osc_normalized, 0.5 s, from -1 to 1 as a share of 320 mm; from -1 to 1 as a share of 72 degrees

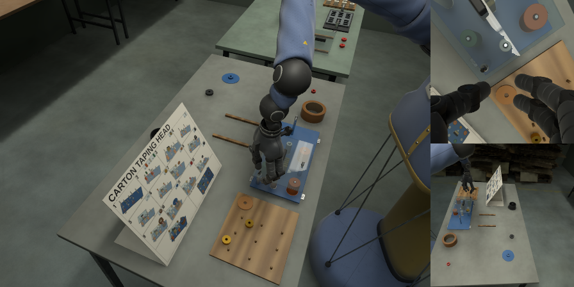R 652 138 136, -1 0 -100, -53 85 1, 31, tips 0 -27 176, 15 26 178, -15 27 178. Base. Camera 760 756 903, 5 -69 -73, -100 -8 0

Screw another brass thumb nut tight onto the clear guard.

[0.085, 0.295, -0.080, 0.004, 0.000, 0.642, 0.60, 0.000, 0.000, 0.000, 0.000, 0.000, 0.000, 0.000, 0.000, 0.000, 0.000, 0.000, 0.000]
